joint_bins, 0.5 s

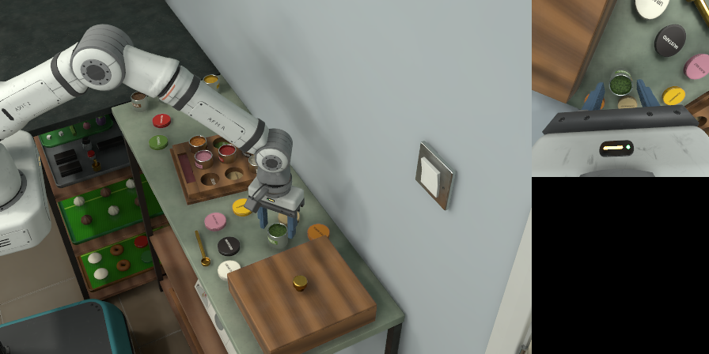R joints 26 53 76 0 50 -69, 646 -291 53, 0 -1 -100, -68 73 -1, 58. Torso joints 544. Base. Camera 319 -1281 1186, 22 70 -68, 94 -33 -4

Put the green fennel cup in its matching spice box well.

128 131 128 128 125 128 75 128 128 128 128
